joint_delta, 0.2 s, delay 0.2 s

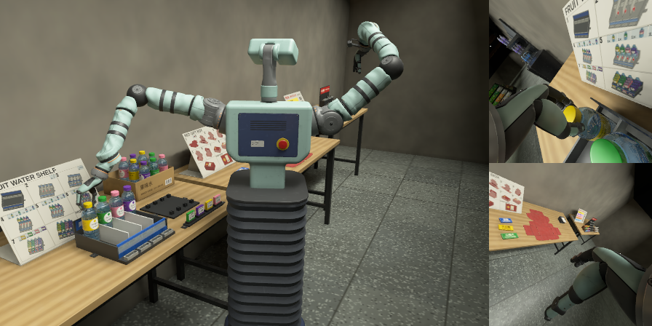R joints 7 130 23 86 152 -94 42, 380 -408 612, 0 0 -100, 100 0 0, 81, tips 13 -10 103, 18 89 104, 3 90 105. L joints 97 107 132 96 -42 -22 -78, -240 666 158, 0 0 -100, 77 -64 0, 21, tips 13 -20 105, 18 -55 106, 3 -53 106. Torso joints 375. Base. Camera -1565 -8 759, 95 6 -30, 7 -100 0

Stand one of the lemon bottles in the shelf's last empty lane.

Rt500500500 L686507327494521511469485t500494499i500504499m500502499 B500500500
